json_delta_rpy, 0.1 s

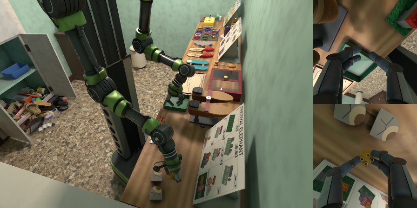R 528 -200 55, -1 0 -100, -94 34 1, 21, tips 0 -17 144, 12 22 146, -12 21 147. L 262 164 98, 1 0 -100, -56 -83 0, 18, tips 0 18 145, 12 -17 146, -12 -16 146. Base. Camera 803 -517 869, -54 52 -66, 74 67 -8

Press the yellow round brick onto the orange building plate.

{"right": {"position": {"x": -16.4, "y": 13.5, "z": 8.7}, "rotation": {"roll": -0.3, "pitch": 0.0, "yaw": 0.9}, "grip": 0.05, "thumb": {"thumb_x": 0.0, "thumb_y": -0.5, "thumb_z": 1.0}}, "left": {"position": {"x": -0.1, "y": 1.2, "z": -0.7}, "grip": 0.15}}
